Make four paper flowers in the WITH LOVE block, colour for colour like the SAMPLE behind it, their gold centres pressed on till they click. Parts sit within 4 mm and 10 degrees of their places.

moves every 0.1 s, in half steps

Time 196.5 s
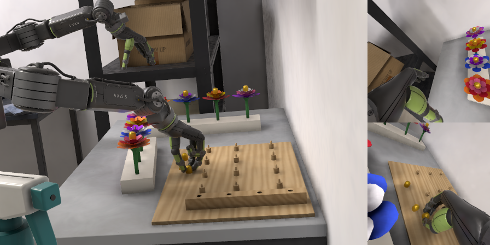C514 R490615589500600500584500554010t515533624i524558626m506559626r490540564l479539558e418545525 L455563728500600501419500441096t515512623i521394624m504394625r487393622l472396602e361530732

R497482499r500500497l501501497
R495466503i499495498m500494497r500500497
R479444508500498500500r500500497l500500498
R462426514500494500500r500500497l500500498
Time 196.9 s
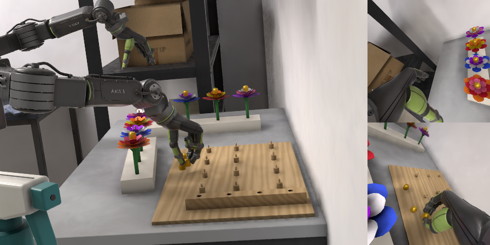C514 R489609590500600500584500555010t515533624i524558625m507559625r490540560l479540555e416545523 L455563728500600501419500441096t515512623i521394624m504394625r487393622l472396602e361530732

R450416521500490500500t501512496l500500498
R444414521500486500500t501513496i498494498m499493497r500501498l500501498e477510489
R440412523500484500500t501514496i498493498m499492497e481512489
R439416526500484500500r499501499l500501499
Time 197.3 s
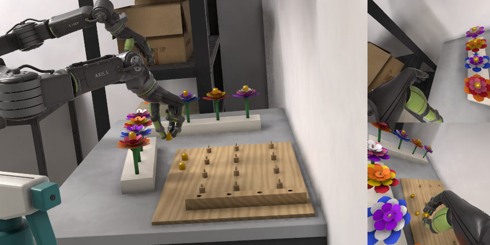C514 R478590594501600500578499563010t515534624i524558625m506558625r491541558l479540552e410546519 L455562728500600501419500441096t515512623i521394624m504394625r487393622l472396602e361530732

R429430529498482501500r499501499l500501499
R421448530499480503500
R429470529501482502500
R446488522500488500500r500502499l500501499
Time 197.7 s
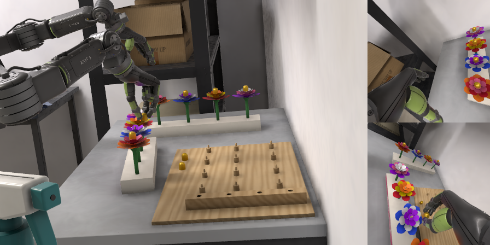C514 R463579600501600500569500572010t515534624i524558626m506558626r490541557l478541551e408547518 L455563728500600501419500441096t515512623i521394624m504394625r487393622l472396602e361530732

R470498512
hold
R498498501501500502500
hold
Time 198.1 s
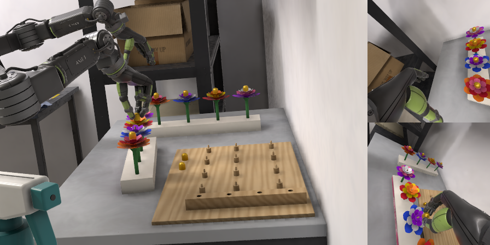C514 R459579601500600500568500574010t515534624i524558626m506558626r490543556l478542551e407547518 L455563728500600501419500441096t515512623i521394624m504394625r487393622l472396602e361530732

hold
hold
hold
R488508504t500514495m500493497
R481518507
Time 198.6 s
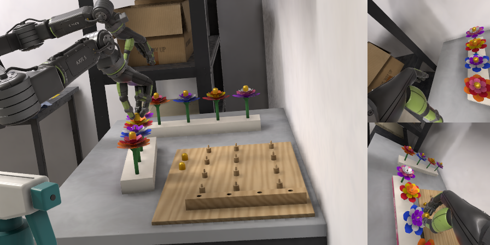C514 R459580602500600500567500574010t515534624i524558626m506558626r490543556l478542551e407547518 L455563728500600501419500441096t515512623i521394624m504394625r487393622l472396602e361530732

R485518505
R492514502
R498514501
R498514501
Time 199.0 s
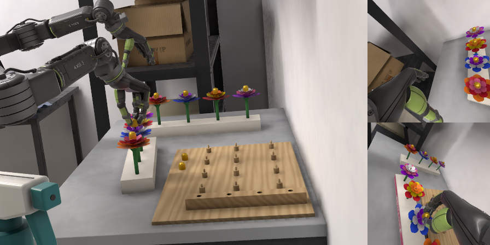C514 R457584602500600500567500574010t515534624i524558626m506558626r490543556l478542551e406547517 L455563728500600501419500441096t515512623i521394624m504394625r487393622l472396602e361530732

hold
hold
hold
R497500499t501522492i498489496m499489495l501499501
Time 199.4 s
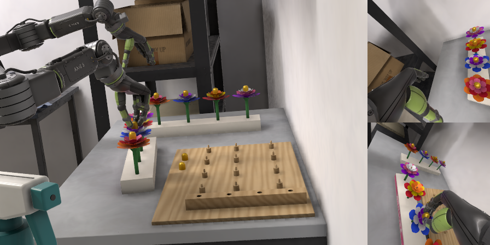C514 R457585602500600500567500574010t515534624i524558626m506558626r490543556l478542551e406547517 L455563728500600501419500441096t515512623i521394624m504394625r487393622l472396602e361530732

R498502501t503530486i497485493m499485492
R498506501t503531486
R497512499i497485493m500484492
R497518499l500501500
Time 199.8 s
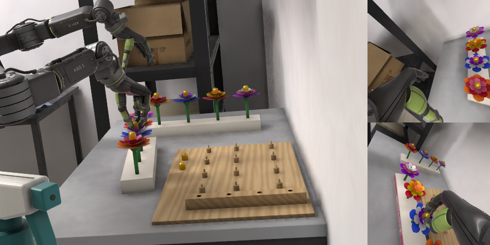C514 R457586603501600501567499574008t515535624i523557625m506558625r490543556l479541551e406547517 L455562728500600501419500441096t515512623i521394624m504394625r487393622l472396602e361530732

R495524498
R495524498
hold
hold
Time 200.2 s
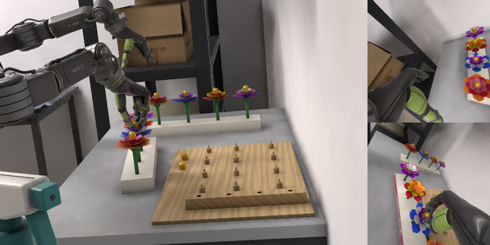C514 R457586603502600501567498574008t515535624i523557625m506558625r490543556l478542551e406547517 L454562728500600501419500441096t515512623i521394624m504394625r487393622l472396602e361530731

R496510496t503524491i498488496m499487494e501506502
R496498496t502518494i499491497m500490496e500508500
R497490499t502514496i499493498m500492497
R497484499t501512496i499494498m500493497
